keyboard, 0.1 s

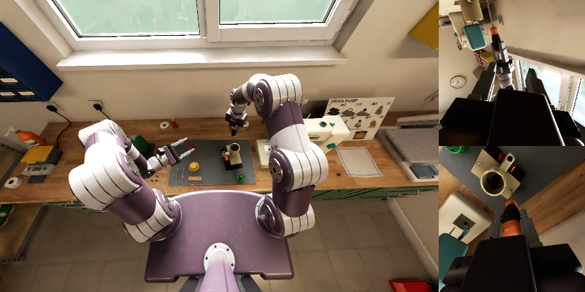R 82 631 484, 0 100 1, -88 -1 48, 30. L -153 626 380, 79 7 61, -56 -35 75, 54. Base. Camera 889, 0 86 52, 100 0 0

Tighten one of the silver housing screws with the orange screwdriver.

R> f3 q1 x30
